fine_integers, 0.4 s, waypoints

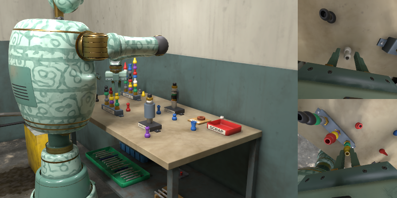R 351 -36 969, -1 0 -100, 70 -71 0, 18. L 369 229 882, 0 0 -100, -26 -97 0, 44. Base. Camera -742 -1181 1347, 74 62 -25, 64 -77 -1
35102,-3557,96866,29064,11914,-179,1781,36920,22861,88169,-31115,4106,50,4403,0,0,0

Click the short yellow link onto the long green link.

35014,-3731,95872,29071,11920,-177,0,36912,22802,88134,-31123,4098,55,4403,3,1,0
